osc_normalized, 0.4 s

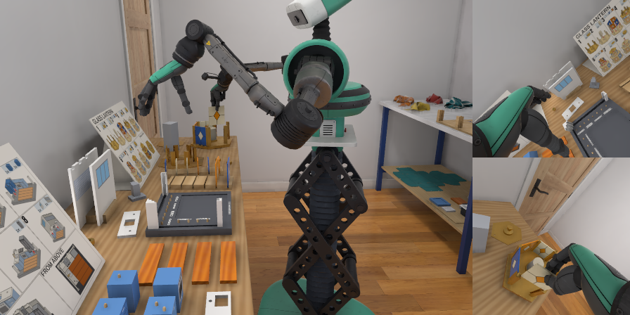R 501 -367 201, 5 -6 -100, 60 -80 7, 0, tips 15 39 124, 23 52 125, 6 53 125, -9 38 58, -22 42 51. L 398 447 337, -1 0 -100, -99 -14 1, 96, tips 15 12 123, 21 -106 124, 4 -106 125, -13 -107 122, -28 -104 102. Base. Camera -20 1393 513, 23 -93 -30, -97 -23 -2

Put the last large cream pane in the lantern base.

[0.005, -0.004, -0.057, 0.000, 0.000, 0.000, 1.00, 0.000, 0.000, 0.000, 0.000, 0.000, 0.000, 0.000, 0.000, 0.000, 0.000, 0.000, 0.000, 0.000, 0.000, 0.000, 0.000, 0.000, 0.000, 0.000, 0.000, 0.000, -1.00, 0.000, 0.000, 0.000, 0.000, 0.000, 0.000, 0.000, 0.000, 0.000, 0.000, 0.000, 0.000, 0.000, 0.000, 0.000, 0.000, 0.000, 0.000]
